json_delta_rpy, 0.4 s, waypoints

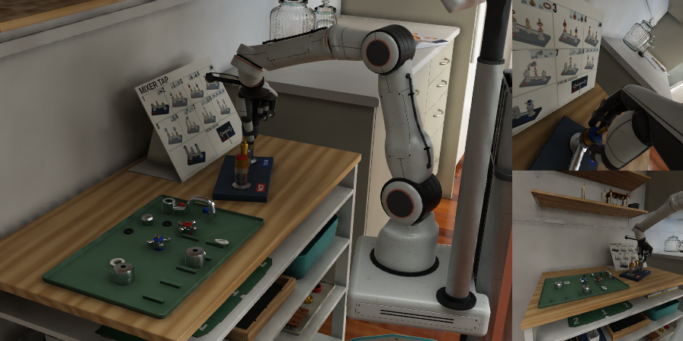R 539 -341 111, -1 0 -100, 8 -100 0, 28, tips 12 39 176, 36 89 179, 8 87 178, -15 61 79, -31 59 72. Base. Camera 106 1601 857, 19 -90 -40, -98 -21 1

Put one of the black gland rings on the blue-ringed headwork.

{"arm": {"position": {"x": 0.2, "y": 0.1, "z": 25.1}, "rotation": {"roll": 0.0, "pitch": 0.0, "yaw": 0.1}, "grip": 0.30, "thumb": {"thumb_x": 8.8, "thumb_y": -3.5, "thumb_z": 0.0}, "index": {"index_x": -1.5, "index_y": 7.7, "index_z": -1.1}, "middle": {"middle_x": 1.0, "middle_y": 9.7, "middle_z": -0.1}, "ring": {"ring_x": 0.6, "ring_y": -3.3, "ring_z": 10.9}, "little": {"little_x": 0.1, "little_y": -3.2, "little_z": 8.9}}, "base": {"forward": 0.0, "left": 0.1, "turn_left": 0.0}}
